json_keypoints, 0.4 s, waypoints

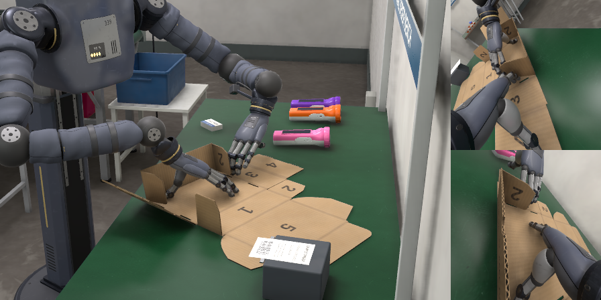R 487 -57 755, 2 0 -100, 62 79 1, 96, tips 9 -37 105, 34 135 106, 3 149 106, -15 133 108, -37 122 87. L 484 165 778, -1 11 -99, -6 99 11, 96, tips 15 37 106, 21 -129 107, 4 -130 108, -13 -131 104, -31 -125 84. Base. Camera 1456 -1183 1478, -57 73 -37, 79 61 -1
{"right": {"points": [485.1, -57.8, 874.6, 451.5, -103.2, 753.9, 523.0, -11.8, 755.4], "thumb": [9.4, -36.9, 104.6], "index": [34.0, 135.0, 105.8], "middle": [2.6, 148.8, 106.0], "ring": [-14.9, 132.6, 107.8], "little": [-36.6, 122.1, 87.1]}, "left": {"points": [485.2, 152.2, 897.6, 480.6, 222.5, 784.5, 487.5, 107.4, 772.1], "thumb": [14.5, 36.9, 105.9], "index": [21.1, -128.5, 107.4], "middle": [4.1, -130.0, 108.1], "ring": [-12.9, -131.4, 104.3], "little": [-30.9, -124.7, 83.5]}, "base": [0.0, 0.0, 0.000]}

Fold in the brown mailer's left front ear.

{"right": {"points": [484.7, -61.3, 857.5, 448.6, -105.3, 737.0, 520.9, -14.5, 738.1], "thumb": [15.4, -36.5, 106.6], "index": [35.3, 134.4, 106.0], "middle": [5.3, 145.2, 110.1], "ring": [-15.3, 130.0, 110.8], "little": [-36.5, 122.2, 87.0]}, "left": {"points": [462.5, 104.2, 896.7, 461.3, 174.7, 783.6, 463.0, 59.4, 771.2], "thumb": [14.6, 37.3, 105.5], "index": [21.2, -130.3, 107.2], "middle": [3.9, -131.2, 107.8], "ring": [-13.2, -131.4, 104.4], "little": [-30.9, -124.3, 84.0]}}
